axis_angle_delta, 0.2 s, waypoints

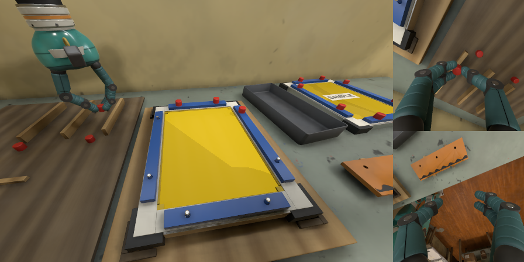R 334 -428 202, 0 0 -100, 1 -100 0, 60, tips 0 -39 145, 12 38 146, -12 38 146. L 419 306 82, 1 0 -100, -79 61 -1, 6, tips 0 12 144, 12 -10 145, -12 -12 146. Base. Head 12 41. Camera 190 17 246, 74 15 -66, 20 -98 0

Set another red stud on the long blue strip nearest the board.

right position: 0.0 0.0 0.1; rotation: 0.26 -0.96 -0.10 0.1; gripper: 6.0; thumb: 0.0 0.0 0.0; index: 0.0 0.0 0.0; middle: 0.0 0.0 0.0
left position: 0.6 -6.6 0.1; rotation: -0.05 -0.01 -1.00 10.5; gripper: 0.0; thumb: 0.0 -1.3 -0.6; index: 0.0 1.0 -0.4; middle: 0.0 1.4 -0.6
base: 0.0 0.0 0.0
head: 0.0 -0.1
